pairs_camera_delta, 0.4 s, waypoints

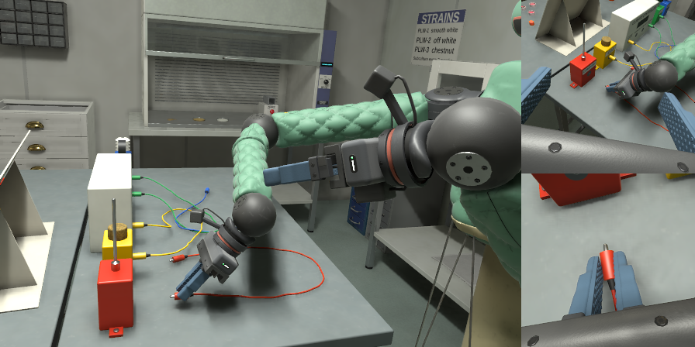R -154 235 851, -68 73 3, -28 -29 91, 13. L 56 -2 547, -72 13 68, 68 -9 73, 110. Camera 512, 7 -96 -28

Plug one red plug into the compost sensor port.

R: position x=-29 y=-22 z=-28 rotation rx=+0.0 ry=+0.3 rz=+0.2 grip=-13 | L: position x=+0 y=+0 z=+0 rotation rx=+0.0 ry=+0.0 rz=+0.1
